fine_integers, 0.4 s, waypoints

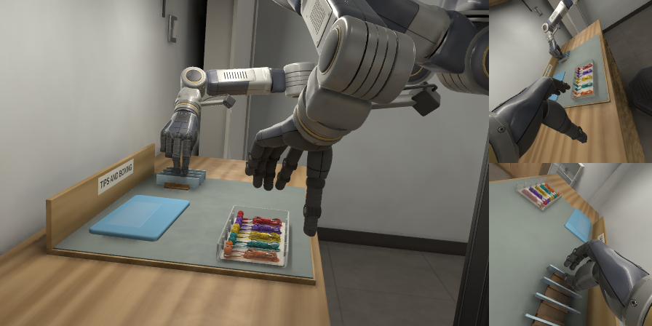R 607 -92 61, -1 10 -100, 0 100 10, 13, tips 15 33 124, 24 61 126, 6 61 125, -10 40 66, -21 39 60. L 350 393 145, 8 -18 -98, -40 89 -20, 96, tips 15 12 123, 21 -106 124, 4 -106 125, -13 -107 122, -28 -104 102. Base. Camera 359 977 313, 9 -97 -21, -99 -11 8
60736,-9237,6064,-12,-31327,-1538,1275,1501,3296,12423,2354,6058,12592,609,6083,12511,-978,3996,6639,-2138,3900,5994,34959,39309,14533,-6457,30155,-3056,9600,1506,1201,12308,2110,-10568,12423,401,-10622,12529,-1253,-10688,12155,-2814,-10438,10222,0,0,0

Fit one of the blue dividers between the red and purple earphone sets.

61803,-9672,6052,25,-31367,-1556,1289,1523,3326,12433,2356,6052,12593,608,6070,12533,-987,4009,6570,-2121,3901,6002,34932,39296,14536,-6458,30157,-3066,9600,1506,1198,12309,2110,-10566,12423,401,-10620,12530,-1254,-10690,12154,-2814,-10437,10222,-3,22,-3
